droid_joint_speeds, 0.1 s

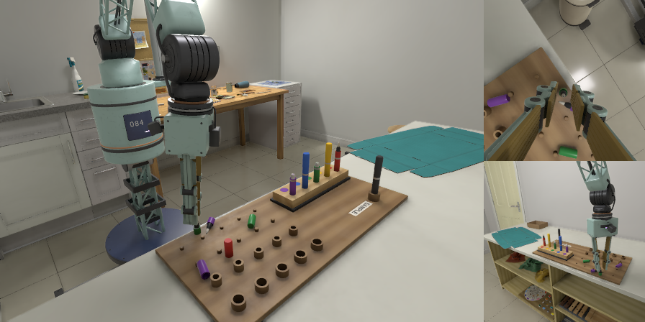R joints 10 57 88 -8 39 128, 869 -176 75, -8 -8 -99, -74 67 1, 26. Torso joints 227. Base. Camera 1399 -447 440, -72 58 -39, 64 76 -5

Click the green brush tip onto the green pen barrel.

[0.01, 0.09, 0.01, -0.02, -0.10, 0.02, 0.85, 0.000, 0.000, 0.000, 0.00]
